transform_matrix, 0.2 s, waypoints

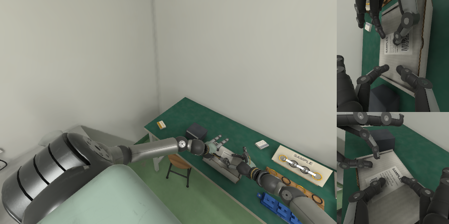R 648 36 937, 39 75 -53, 91 -39 12, 34, tips 0 -25 144, 23 103 129, 0 27 147, -23 103 129. L 620 117 945, 66 -30 -69, -73 1 -69, 15, tips 0 17 145, 23 -102 129, 0 -16 147, -23 -101 131. Base. Camera 118 56 1655, 55 49 -67, 67 -75 0
right matrix: 0.123 0.912 0.391 0.648 0.530 -0.393 0.751 0.036 0.839 0.115 -0.532 0.937; gripper: 0.034; thumb: 0.000 -0.025 0.144; index: 0.023 0.103 0.129; middle: 0.000 0.027 0.147; ring: -0.023 0.103 0.129
left matrix: -0.212 -0.725 0.655 0.620 -0.953 0.007 -0.301 0.117 0.214 -0.689 -0.693 0.945; gripper: 0.015; thumb: 0.000 0.017 0.145; index: 0.023 -0.102 0.129; middle: 0.000 -0.016 0.147; ring: -0.023 -0.101 0.131
base: 0.000 0.000 0.000

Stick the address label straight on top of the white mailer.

right matrix: 0.124 0.911 0.394 0.628 0.537 -0.396 0.745 0.035 0.835 0.119 -0.538 0.935; gripper: 0.039; thumb: 0.000 -0.030 0.145
left matrix: -0.211 -0.727 0.654 0.620 -0.955 0.012 -0.295 0.117 0.207 -0.687 -0.697 0.946; gripper: 0.016; thumb: 0.000 0.019 0.146; middle: 0.000 -0.015 0.146; ring: -0.023 -0.102 0.129
